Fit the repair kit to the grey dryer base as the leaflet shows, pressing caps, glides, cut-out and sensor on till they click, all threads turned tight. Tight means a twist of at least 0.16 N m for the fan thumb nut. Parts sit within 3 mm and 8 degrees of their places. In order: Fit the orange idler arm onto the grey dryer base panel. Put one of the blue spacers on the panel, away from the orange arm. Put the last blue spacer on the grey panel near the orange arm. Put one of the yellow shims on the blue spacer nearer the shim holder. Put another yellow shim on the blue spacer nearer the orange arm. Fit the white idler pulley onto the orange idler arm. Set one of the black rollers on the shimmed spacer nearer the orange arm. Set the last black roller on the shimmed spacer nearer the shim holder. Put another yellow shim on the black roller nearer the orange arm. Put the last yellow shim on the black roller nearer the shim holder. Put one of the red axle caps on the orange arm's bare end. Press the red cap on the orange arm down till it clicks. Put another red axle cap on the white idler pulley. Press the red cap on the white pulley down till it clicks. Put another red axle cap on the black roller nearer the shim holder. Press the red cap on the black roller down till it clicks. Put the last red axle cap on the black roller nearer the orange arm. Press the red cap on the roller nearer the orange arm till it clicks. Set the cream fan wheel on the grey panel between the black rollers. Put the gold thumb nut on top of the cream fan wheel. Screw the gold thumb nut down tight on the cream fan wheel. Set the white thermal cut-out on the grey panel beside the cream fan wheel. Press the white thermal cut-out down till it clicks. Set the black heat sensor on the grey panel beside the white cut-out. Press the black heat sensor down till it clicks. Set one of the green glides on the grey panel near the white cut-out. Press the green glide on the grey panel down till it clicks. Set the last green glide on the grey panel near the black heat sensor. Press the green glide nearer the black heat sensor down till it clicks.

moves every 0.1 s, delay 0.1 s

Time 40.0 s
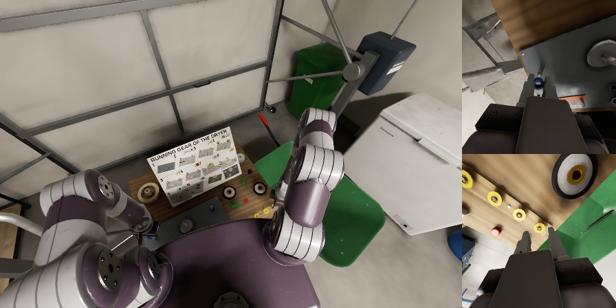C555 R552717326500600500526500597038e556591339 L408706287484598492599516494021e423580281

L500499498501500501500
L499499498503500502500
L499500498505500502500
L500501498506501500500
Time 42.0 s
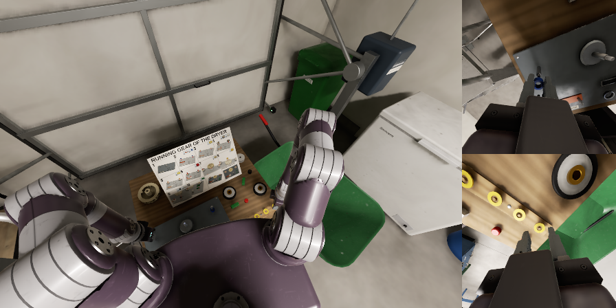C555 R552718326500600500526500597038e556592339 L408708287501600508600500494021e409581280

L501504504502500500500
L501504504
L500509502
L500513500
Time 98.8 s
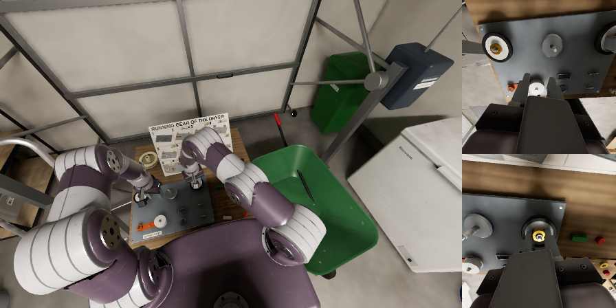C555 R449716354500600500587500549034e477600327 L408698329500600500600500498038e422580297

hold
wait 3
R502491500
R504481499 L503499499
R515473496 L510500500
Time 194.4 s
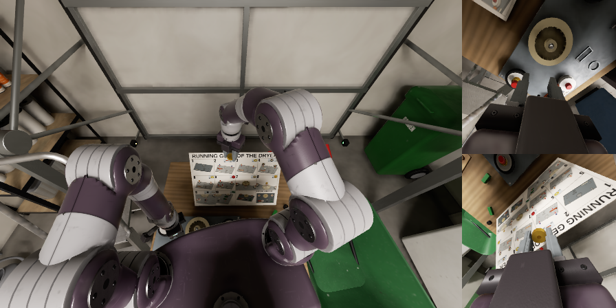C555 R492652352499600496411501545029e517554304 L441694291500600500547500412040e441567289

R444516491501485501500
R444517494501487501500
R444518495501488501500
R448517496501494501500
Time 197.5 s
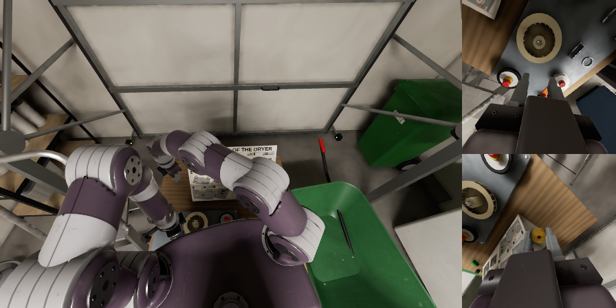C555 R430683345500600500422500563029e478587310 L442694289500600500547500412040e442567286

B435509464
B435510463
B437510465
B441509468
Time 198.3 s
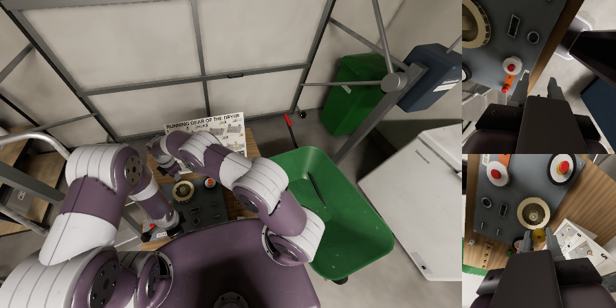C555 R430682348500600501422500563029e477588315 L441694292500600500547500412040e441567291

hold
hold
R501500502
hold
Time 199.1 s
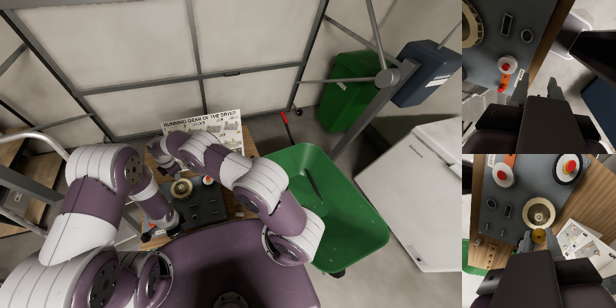C555 R430683347500600500422500563029e477588313 L441694291500600500547500412040e442567289

R501527498
R501535497
R501533496
R501522497
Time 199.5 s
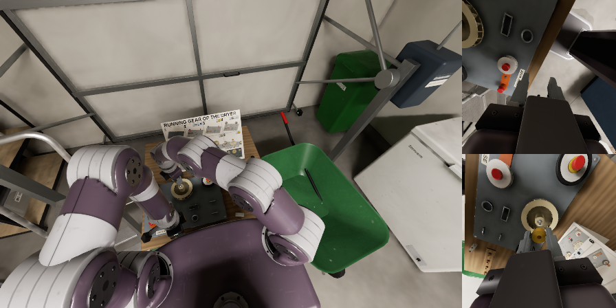C555 R430694346501600500422501563029e475595314 L441695291500600500547500412040e442568288

R501512498
R501506499
R501503500
R501501500
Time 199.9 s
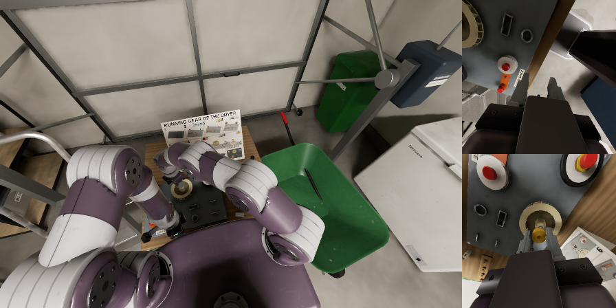C555 R430701345500600500422500563029e474600314 L441695291500600500547500412040e442568288

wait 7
R501499500
hold
hold
hold
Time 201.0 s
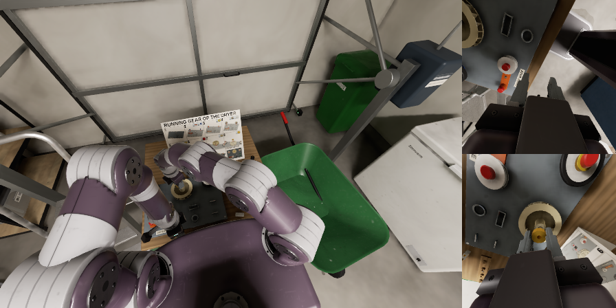C555 R430702346500600500422500563029e474600314 L441695291500600500547500412040e442568288

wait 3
R501500500
R501502501
R501504502
R501504502
R501503501
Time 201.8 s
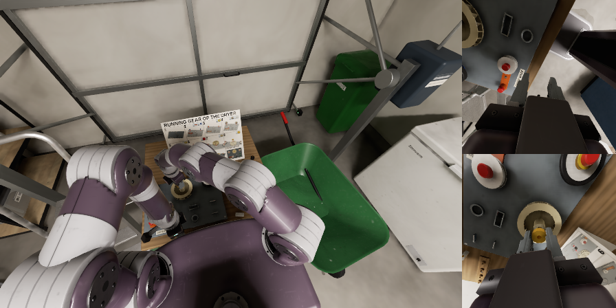C555 R430703346500600500422500563029e474602315 L441695291500600500547500412040e442568288

R501503500
R502507499
R501510499
R501507499
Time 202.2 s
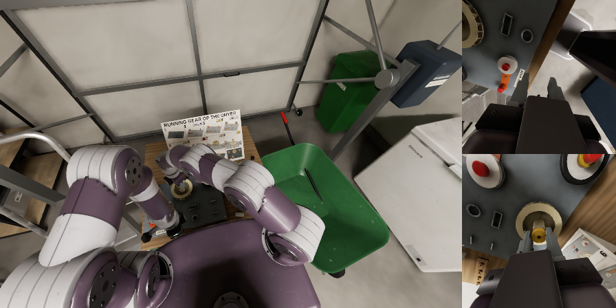C555 R430706347500600500422500563029e473605315 L441695291500600500547500412040e442568288

hold
hold
R501501499500522500500
R501501499500543500500
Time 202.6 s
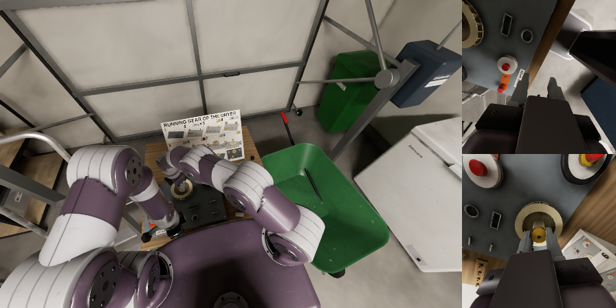C555 R430707347500600500424500565029e473605316 L441695291500600500547500412040e441568288

R501501499500554501500
R501501499500554500500
R501501500500554500500
R501501500500554500500
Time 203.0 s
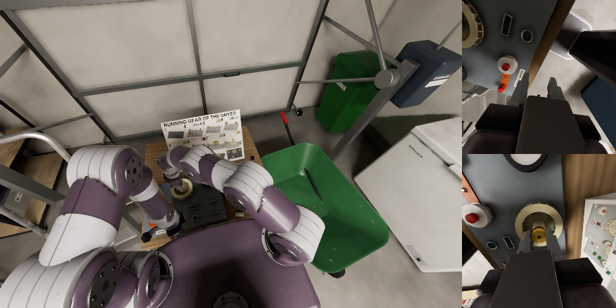C555 R430707347500600500488500599029e473605316 L441695291500600500547500412040e441568289

R501501500501554500500
R501501500501554500500
R501501500500554500500
R501501500500555500500
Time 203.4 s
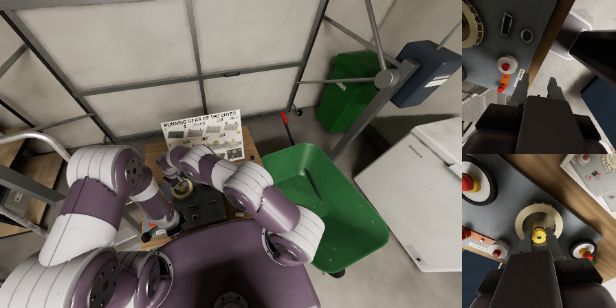C555 R430707347500600500560500580029e473605316 L441695291500600500547500412040e441568289

R501501501501555500500
R501501501501554500500
R502501501501554500500
R502501501500554500500
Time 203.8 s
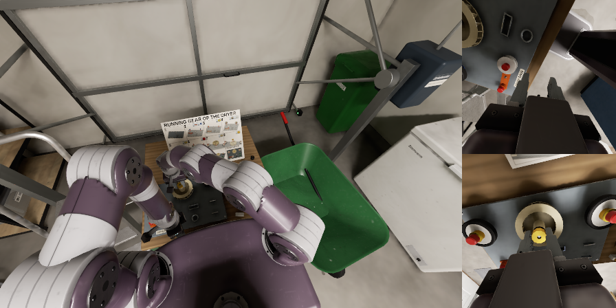C555 R430707347500600500599500515029e473605316 L441695291500600500547500412040e441568289

R502501500500554500500
R502501500501554500500
R502501500501555500500
R502501500500554500500
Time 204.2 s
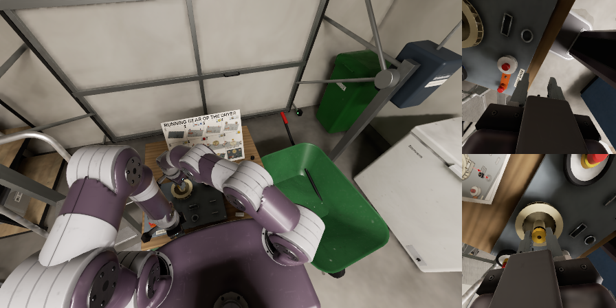C555 R430707347500600500582500443029e473605316 L441695291500600500547500412040e442568289

R503501500500555500500
R503501500501554500500
R503501500501554500500
R503501499500551500500
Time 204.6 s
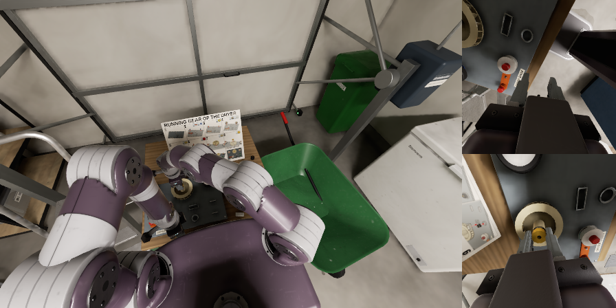C555 R430707347500600500519500402029e473605316 L442695291500600500547500412040e442568289

R503501499500533500500
R503501499500513500500
hold
hold
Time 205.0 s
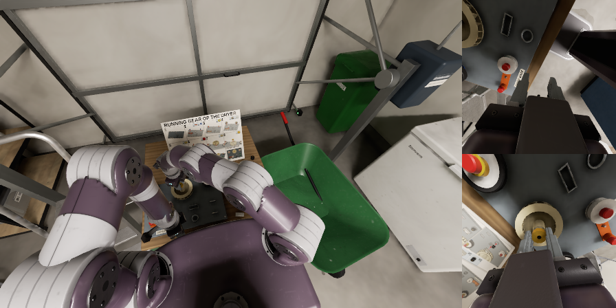C555 R430707347500600500480500402029e473604316 L442695291500600500547500412040e442568288

R503501499500501499510
R503501499500501499508
R502500499500500500500
hold
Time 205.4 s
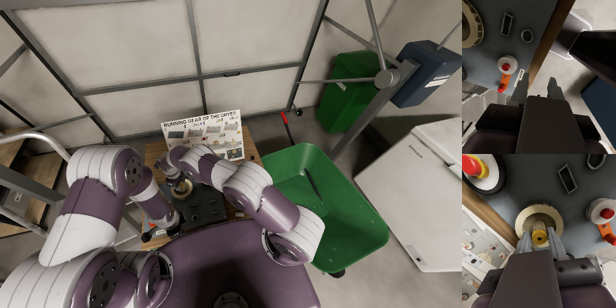C555 R430708347500600500479500402037e473605316 L441695291500600500547500412040e442568288

R501499499500496500500
R501499499500478500500
R500499500500459500500
R500499500500448500500
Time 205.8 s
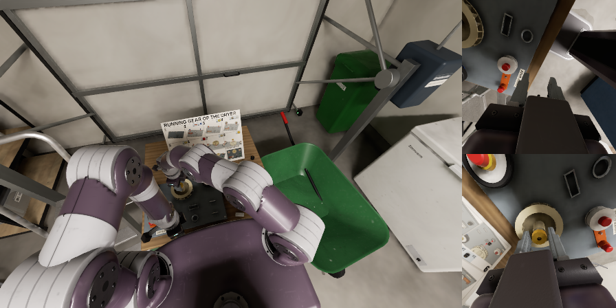C555 R430707347500600500500500400037e473605316 L441695291500600500547500412040e442568288

R501499500500446500500
R502499499500445500500
R502499499500445500500
R501499499500445500500e502503499
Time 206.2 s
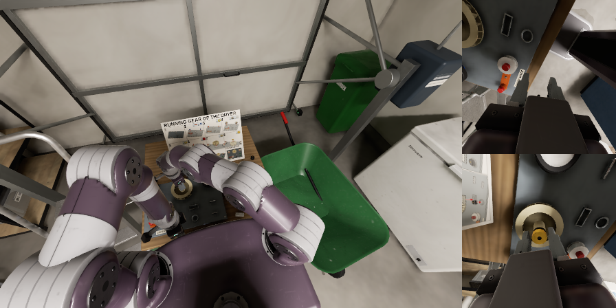C555 R430707347500600500570500429037e473605316 L441695291500600500547500412040e442568288

R501499499500446500500
R501499499500445500500
R501499500499445500500
R501500500499445500500
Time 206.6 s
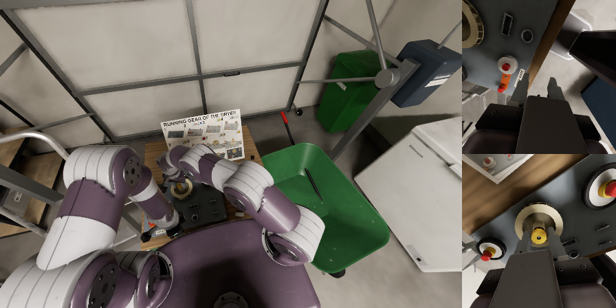C555 R430706347500600500600500500037e473604316 L441694291500600500547500412040e442567288

R501499500500446500500
R501499499500446500500
R501499498500445500500
R501499499500445500500
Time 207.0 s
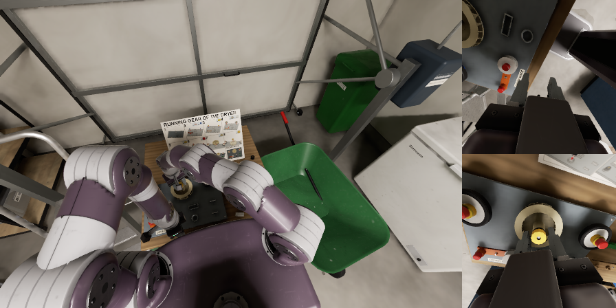C555 R430707347500600500571500570037e473604316 L441694291500600500547500412040e442567288

R501499499500446500500
R501499499500446500500
R501499499500446500500
R501499500500446500500
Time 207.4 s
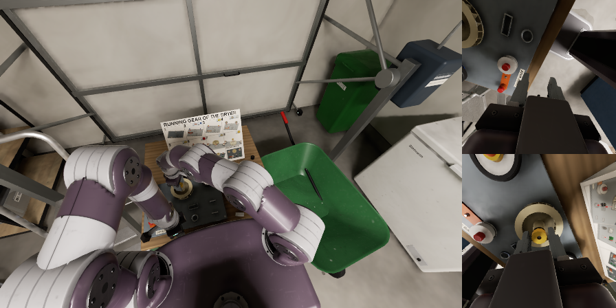C555 R430707347500600500501500600037e473604316 L441694291500600500547500412040e442567288

R501499500500445500500
R501499500500445500500
R501499499500445500500
R501499499500445500500
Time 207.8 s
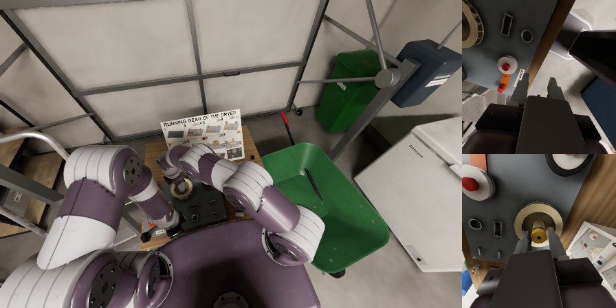C555 R430707347500600500430500571037e473604316 L441694291500600500547500412040e442567288

R501499499500445500500
R501499499500445500500
R501499499500446500500
R501499499500446501500
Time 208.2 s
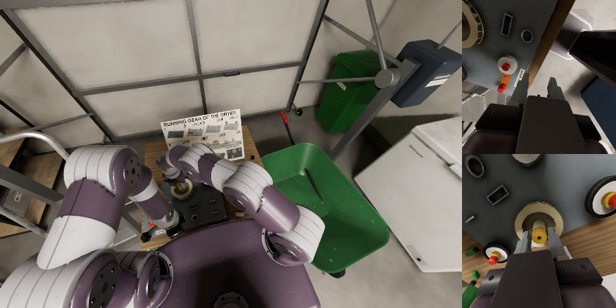C555 R430707347501600500400501501037e473604316 L441694291500600500547500412040e442567288

R502499500500449501463
R502499500500466500500
hold
hold
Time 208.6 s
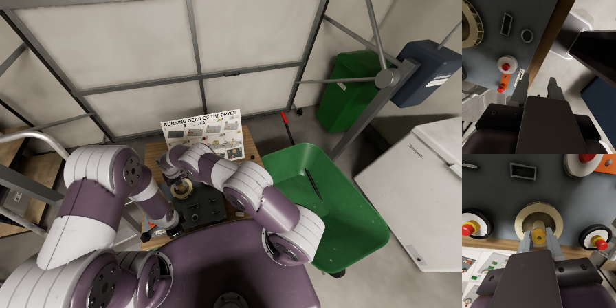C555 R430707347500600500416500445029e473604316 L442694291500600500547500412040e442567288

R502499500500504500500
R502499500500522500500
R502499500500542500500
R502499500500554500500e502503499 Le500500501
